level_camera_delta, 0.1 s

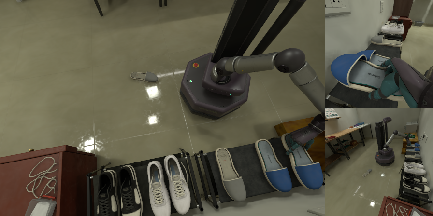R 681 861 85, 12 82 -56, -98 1 -20, 59, tips 15 -1 125, 14 100 125, 6 45 62, -10 43 56, -22 42 50. Base. Camera 1308, -3 93 36, 100 3 0

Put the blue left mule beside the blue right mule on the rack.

R501543498499500500485t501517501i501484503m500500500r500500500l500500500
